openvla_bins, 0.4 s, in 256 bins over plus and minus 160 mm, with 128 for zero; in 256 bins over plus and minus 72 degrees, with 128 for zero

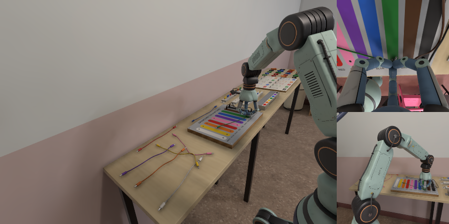R 436 13 954, 9 90 42, 97 -18 16, 2, tips 0 -10 132, 7 4 133, -8 5 133. Base. Camera 495, -9 -90 -42

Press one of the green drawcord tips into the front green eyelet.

129 132 130 128 128 128 0 128 130 127 125 127 126 131 126 126 128 128 128
